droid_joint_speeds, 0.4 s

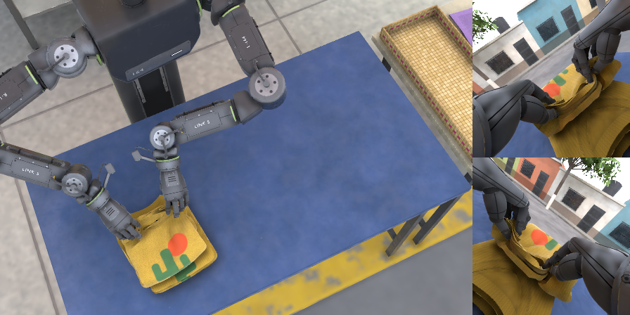R joints 55 86 -84 130 22 -29 72, 441 -265 890, 20 22 -95, 95 19 25, 0, tips 6 46 100, 19 42 105, 4 65 104, -11 55 102, -24 50 92. L joints 77 2 -104 105 19 -79 108, 442 -161 889, 21 -23 -95, -95 19 -25, 5, tips 12 -38 104, 20 -50 108, 4 -61 103, -10 -49 103, -23 -49 92. Torso joints 710. Base. Camera 1015 -227 2268, -40 19 -90, 51 86 -4

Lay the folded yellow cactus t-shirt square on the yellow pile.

[-0.07, -0.01, -0.02, -0.02, -0.13, 0.02, 0.09, 1.00, 0.000, 0.000, 0.000, 0.000, 0.000, 0.000, 0.000, 0.000, 0.000, 0.000, 0.000, 0.000, 0.000, 0.000, 0.000, -0.06, 0.00, -0.03, -0.01, -0.05, 0.00, 0.01, 1.00, 0.000, 0.000, 0.000, 0.000, 0.000, 0.000, 0.000, 0.000, 0.000, 0.000, 0.000, 0.000, 0.000, 0.000, 0.000, 0.000, 0.000, 0.000, 0.000]
